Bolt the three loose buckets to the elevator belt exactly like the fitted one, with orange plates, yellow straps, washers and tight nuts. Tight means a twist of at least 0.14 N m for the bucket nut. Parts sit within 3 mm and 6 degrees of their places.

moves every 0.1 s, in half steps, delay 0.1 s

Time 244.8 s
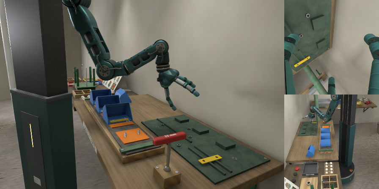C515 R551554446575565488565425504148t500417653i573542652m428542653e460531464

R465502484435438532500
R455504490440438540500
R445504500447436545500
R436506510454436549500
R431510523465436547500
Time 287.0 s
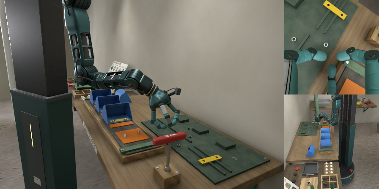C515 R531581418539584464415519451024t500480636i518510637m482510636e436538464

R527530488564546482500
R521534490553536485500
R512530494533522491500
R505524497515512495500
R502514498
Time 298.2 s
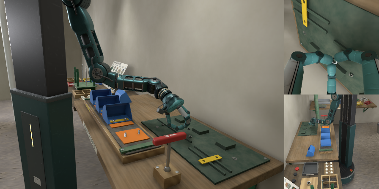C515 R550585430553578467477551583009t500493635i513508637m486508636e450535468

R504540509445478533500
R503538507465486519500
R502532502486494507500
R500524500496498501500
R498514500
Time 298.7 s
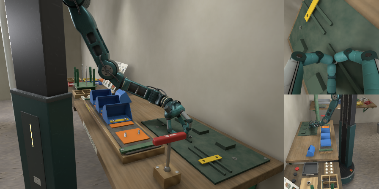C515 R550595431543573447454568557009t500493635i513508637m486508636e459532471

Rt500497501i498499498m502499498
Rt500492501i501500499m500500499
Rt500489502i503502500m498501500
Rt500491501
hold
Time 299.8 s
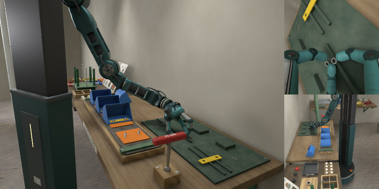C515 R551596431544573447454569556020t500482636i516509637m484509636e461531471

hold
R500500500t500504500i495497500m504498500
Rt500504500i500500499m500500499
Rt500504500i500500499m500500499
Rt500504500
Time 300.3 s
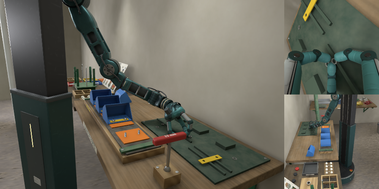C515 R551596431544573447454569556012t500489636i514508637m486508637e462531471

Rt500504500
Rt500504500
Rt500500499i498499498m502499499
Rt500501498i495497497m505497497
Ri495497497
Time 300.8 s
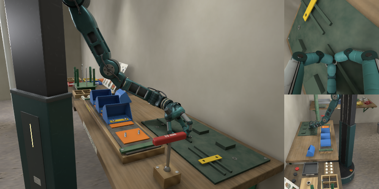C515 R551596431544573447454569556009t500493636i514508637m486508636e462531471

hold
hold
hold
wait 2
R500494500
R500484500502502500500
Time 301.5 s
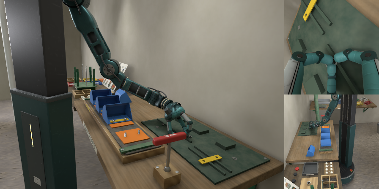C515 R551596431544573447454569556007t500494635i513507636m487508636e461531471

R496476501509506498500
R491468502516514491500
R483464502532528478500
R476464505544542469500
R470468505551552464500
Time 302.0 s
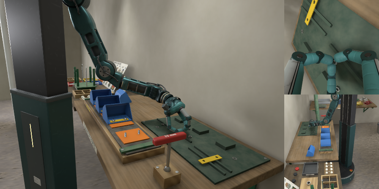C515 R549589431544576452467563570007t500494635i513507636m487508636e456533471

R468474507556558460500
R465480508555562457500
R467482509553564459500
R467484509550566460500
R469486509548568460500
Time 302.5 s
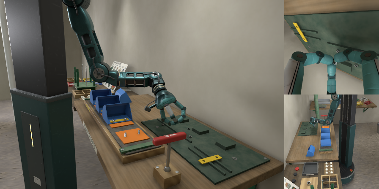C515 R540582434552578466531520593007t500494635i513507636m487508636e450535470

R467488511546570461500
R467490511545572463500
R467490511545572465500
R469490511542574467500
R473490510542574467500
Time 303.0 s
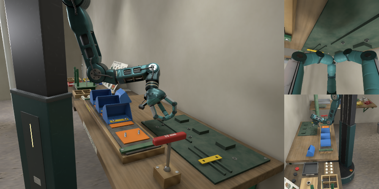C515 R531579437557573462579465550007t500494635i513507636m487508636e447536470

R479488510543574465500
R486486509545574465500
R490486508545572465500
R486488507546574468500
R475492509551574475500
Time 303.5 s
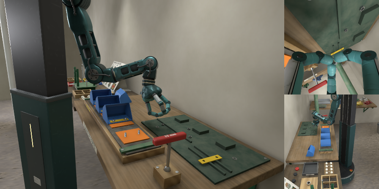C515 R526575439551572453570433473007t500494635i513507636m487508636e445537468

R465496510555574482500
R456500513556572488500
R445502514559568495500
R439504517562564500500
R441504517566562499500
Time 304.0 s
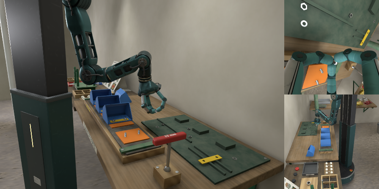C515 R515575443533587465518457411007t500494635i512507636m487508636e439538466

R447504517568562497500
R449504517571558494500
R451506518574554490500
R450512521576546489500
R449518525575538486500
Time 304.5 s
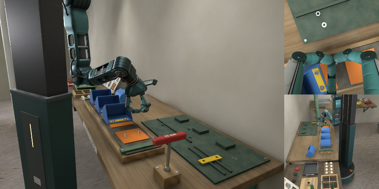C515 R500576449529595511464521409007t500494635i512507636m487508636e427539468

R453524528566528488500
R461526528552518489500
R474524525532510493500
R487520520513504497500
R495510511504500499500
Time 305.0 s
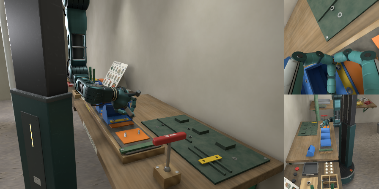C515 R489581457545574549450567445007t500494635i512507636m487508636e421539475

hold
R500500498
hold
R500498498
R501492494
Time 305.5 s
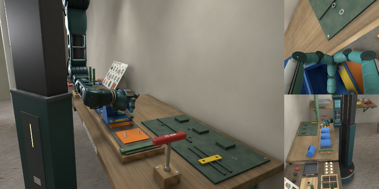C515 R489583458546573551451568446007t500494635i512507636m487508636e421539476

R505484487
R507474479
R514468476498498500500
R533464489493486503500
R556468507486472507500
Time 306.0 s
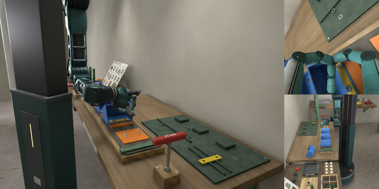C515 R490578454546573550451568445007t500494635i512507636m487508636e423539473

R577486532479460510500
R588508555477452511500
R584538562477454511500
R571564557479460510500
R546574541486472507500
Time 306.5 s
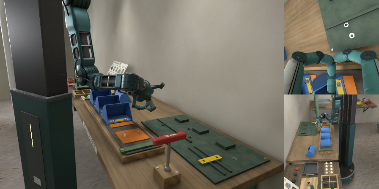C515 R511580465517587547473550418007t500494635i512507636m487508636e443536459

R525572524491484502500
R508554510
R502534502498498500500
R500516500
hold
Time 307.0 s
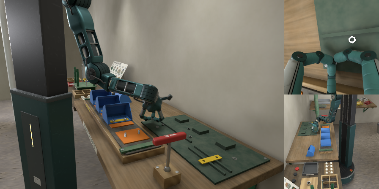C515 R516594470510590543481544412007t500494635i512507636m487508636e450535458

hold
hold
R498504500t500504497i491495494m509495494
R498508500t500509493i484491487m516491487
R500512498502500500500t500512489i480489482m521488481
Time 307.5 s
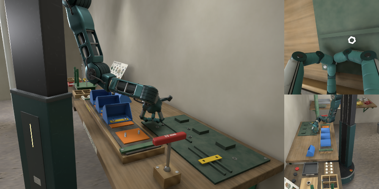C515 R516595470510590543481544412006t500494634i512507636m487508636e450535458

R500514498t500510491i483490485m522487478
R500512500t500510492i483490486
R500510500t500507495i487493491m517490484
Rt500501499i495497498m502499500
Rt500490502i504502502m493504504
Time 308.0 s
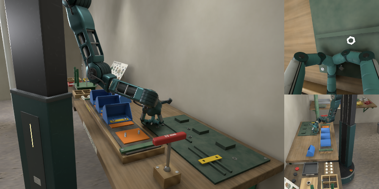C515 R516598470510589544481545413000t500498632i509505633m492505633e451534457

Rt500484505i510506503m489507504
Rt500484503m490506502
Ri506504502m495503501
Ri501501501
Rt500498500
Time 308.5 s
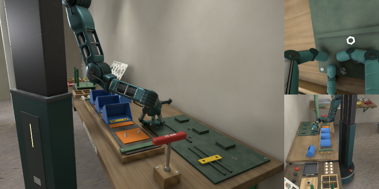C515 R516598470510589544481545413024t500480636i518511636m482510636e451534457

hold
R500490500
R498480500
R496474491
R496472481
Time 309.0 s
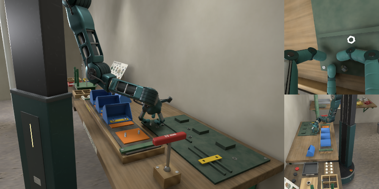C515 R516594469510589544481545413025t500479636i518510637m482511637e450534457

R495476476
R497482479
R498492489
hold
hold
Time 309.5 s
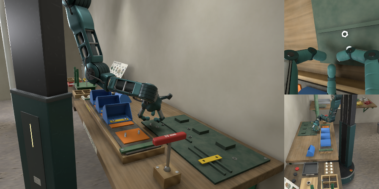C515 R515590465510589544481545413025t500479636i518510637m482511637e450534456

R506500493
R513498487
R518498484
R518500486
R510500490
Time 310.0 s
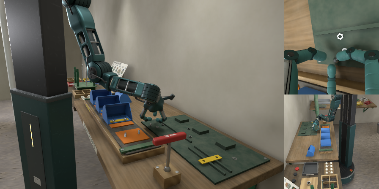C515 R518590462510589544481545413025t500479636i518510637m482511637e452533454

R503500497
hold
hold
R498500502500508502500t500497501i503502500m498501500
R497498505499516506500t500492501i507504500m493504500
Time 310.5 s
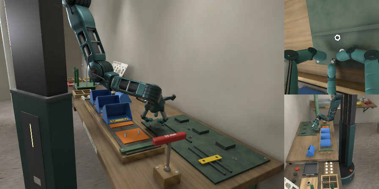C515 R519590462510589544480545413025t500479636i518510637m482511637e454532453

R491496510495528511500t500491501i508505500m492504500
R489494514494542517500t500494500
R483492519493560523500
R480490524491570529500
R480492524491574529500
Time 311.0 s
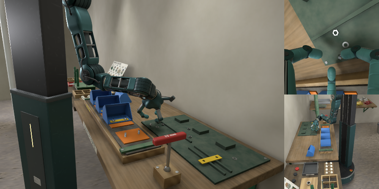C515 R516589465511593535442534426043t500470637i526515637m474515637e443537461

R483494523492572527500
R485498519495558521500
R491502514496546518500
R494506509497530512500
R497508505499516506500
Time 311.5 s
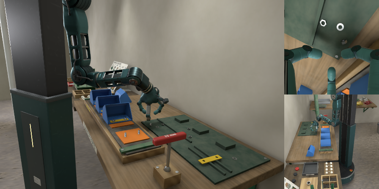C515 R512588469506597524406514468044t500470637i526515637m474515637e429539469

R497506503499508504500
hold
R500500500
hold
R500502500
R500510500
R500520500
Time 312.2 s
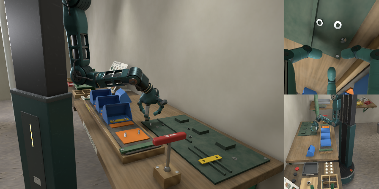C515 R512590470506597523405512473044t500470637i526515637m474515637e428539469

R498522500
R500520498
R500518498
R500514500
hold
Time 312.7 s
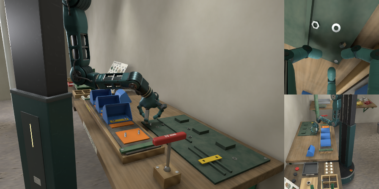C515 R511595470505597523405512473044t500470637i526515637m474515637e428539469

R500502500
R504500499
R511500498
R515500497
R517500496
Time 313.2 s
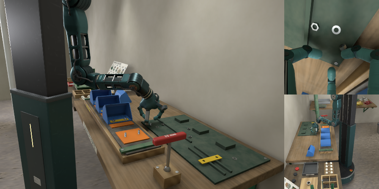C515 R512596470505597523405512473044t500470637i526515637m474515637e429539469

R515500495
R511500496
R506498499
R502496500
R500488500
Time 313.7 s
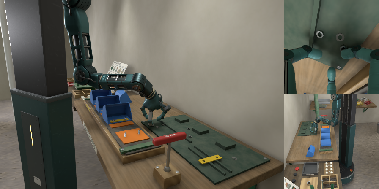C515 R516596469505597523405512473044t500470637i526515637m474515637e432539468

R498478500
R498472500
R500474500
R500484500
hold
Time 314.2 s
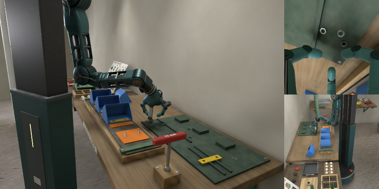C515 R516590469506597523405512473044t500470637i526515637m474515637e432539468

hold
hold
R500492498494496499500t500507500i495497500m505497500
R499486494486490497500
R499482487473478494500m505497500
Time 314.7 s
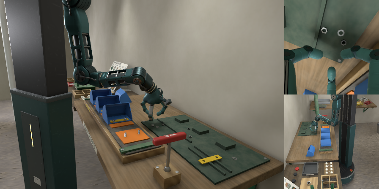C515 R516589468506598520405512470038t500474637i524514637m476514637e432539468

R500482482457466492500t500503500i495497500m505497500
R503480476443456489500t500502500
R504478472435446489500t500500498i497498498m503498498
R508472473430440490500t500506496i491495494m510494494
R510468474430438492500t500500499i498499499m502499499
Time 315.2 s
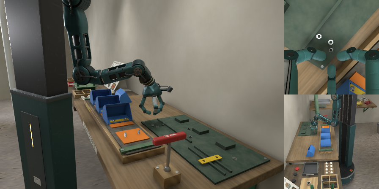C515 R517582460518594470429491430022t500479635i517510635m484509635e430539470

R511466478431438495500t500504498i494496497m506496497
R514464483433436495500t500498502i504502503m495503503
R515462487433434497500t500499502
R516460491434434499500
R517460498436434504500m498501501
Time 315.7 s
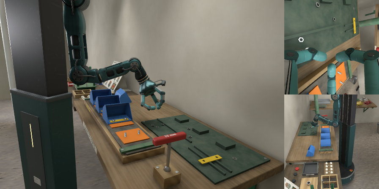C515 R521572455546566441471448420023t500480636i517510636m483510636e426539471

R516462502435432506500
R515466507435432508500
R516466512435432508500
R512470517436432510500
R510474519437432514500
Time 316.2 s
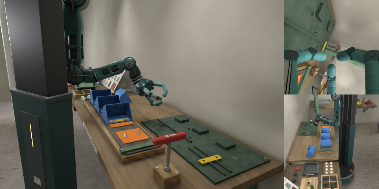C515 R527561457583533454520407469024t500479636i518510636m482510636e419539470

R508478520437432516500
R505482522436432518500
R501488523436434520500
R497494524435434522500
R495498521435436524500
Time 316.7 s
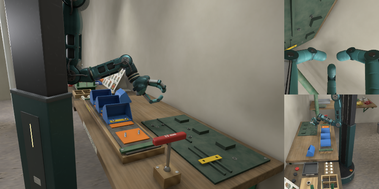C515 R528557463594532489534413536024t500479636i518510636m482510636e416539470

R492504519435436526500
R490508516434438528500
R487512513434440530500
R484518509431442531500
R483522502431444533500
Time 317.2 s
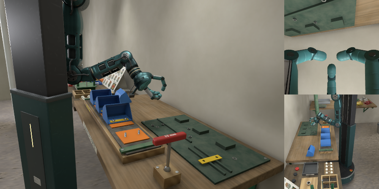C515 R524560469577562514507469595024t500479636i518510636m482510636e419539470

R482526498432446536500
R481532496432446536500
R480538489430450535500
R479546485430452537500
R481560483432456538500
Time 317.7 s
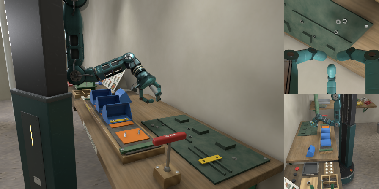C515 R518570466547588495461526588024t500479636i518510636m482510636e422539470

R484574482435462534500
R487580485451472524500
R492576490472484514500
R495556495488494508500
R498534500495498503500
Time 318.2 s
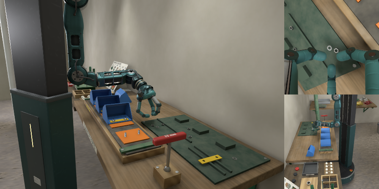C515 R515589462532590469436544563024t500479636i518510636m482510636e423539470

R500516500
hold
hold
hold
R508506494
R515516489500498498500
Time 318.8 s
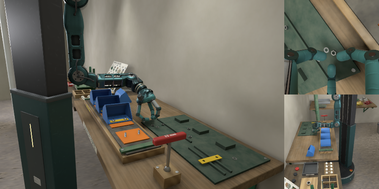C515 R515591462532589468436545562024t500479636i518510636m482510636e423539470

R517526489
R512530491
R505526495502498500500
R500518498
R500508500
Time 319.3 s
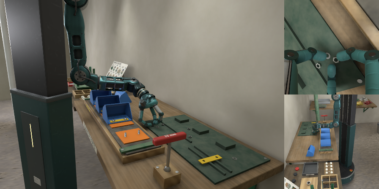C515 R518598459532590469435545562024t500479636i518510636m482510636e425539471

hold
hold
Rt500503500i499499501m502499501
Rt500506500i497498501m504498501
hold
Rt500504500i496498500m504498500
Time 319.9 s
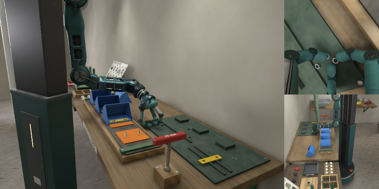C515 R518598459533590470435544562018t500483636i515509636m485509636e426539471

Rt500504500i496498500m504498500
Rt500504500i500500501m500500501
Rt500504500m499500500
Rt500504500
Rt500504500
